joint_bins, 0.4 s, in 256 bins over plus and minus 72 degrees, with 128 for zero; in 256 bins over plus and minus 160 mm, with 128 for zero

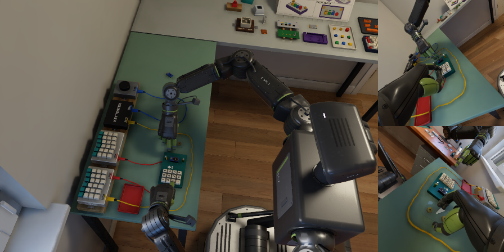R joints 89 55 -107 81 133 -63 -82, 478 -254 22, -2 3 -100, -4 100 3, 42, tips 15 18 125, 24 75 126, 6 75 125, -10 41 64, -21 40 58. L joints 47 22 -39 97 78 -83 -37, 456 18 69, 0 -15 -99, -4 99 -15, 0, tips 33 -78 94, 29 -110 121, 6 -40 64, -10 -38 59, -22 -38 55. Torso joints 402. Base. Camera 379 390 1140, 3 -55 -84, -99 -12 4

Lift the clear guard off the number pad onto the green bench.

127 128 128 128 128 128 128 116 128 126 128 128 131 128 128 130 128 128 128 128 128 128 128 128 128 128 128 128 128 128 0 128 128 128 128 128 128 128 128 128 128 128 128 128 128 128 128 128 128 128
